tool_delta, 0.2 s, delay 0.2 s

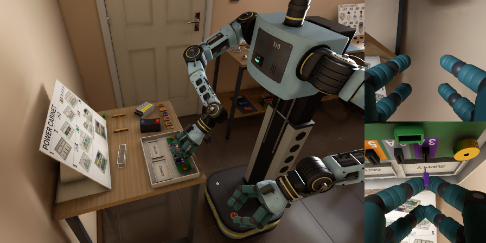R -8 656 603, -68 67 -29, 34 -7 -94, 0, tips 18 -6 129, 19 8 131, -19 5 130, -19 -5 130. L 167 582 311, -76 64 -11, 14 0 -99, 30, tips 19 23 131, 19 -23 131, -19 -24 131, -19 23 131. Base. Camera 733, 1 64 77, 100 -2 0

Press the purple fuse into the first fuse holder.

R504499506499500500500t500524485i500458464m500464467r500537468 L500499500500500500499t500500500i500500500m500500500r500500500 B500500500
